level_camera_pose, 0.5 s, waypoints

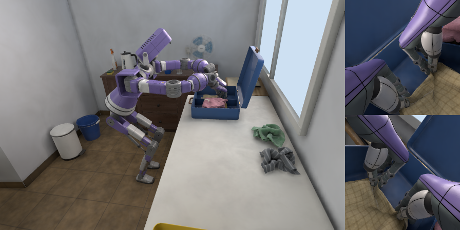R 310 659 1356, -1 100 5, 97 0 23, 0, tips 14 45 125, 22 55 127, 4 57 124, -12 48 121. L 329 660 1442, -3 100 -5, -86 0 50, 0, tips 15 -39 124, 22 -52 126, 5 -51 124, -12 -47 122. Base. Camera 690, -4 49 87, 100 7 0
R577665589499600505597500523000t500500500i500500500m500500500r500500500 L582665610497600495414500550000t500500500i500500500m500500500r500500500 B500500500

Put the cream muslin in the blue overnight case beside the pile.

R579665589499600505597500523000t505529486i497479490m501495497r499504501 L583665610497600495414500550000t503473487i497517492m499503498r499496500
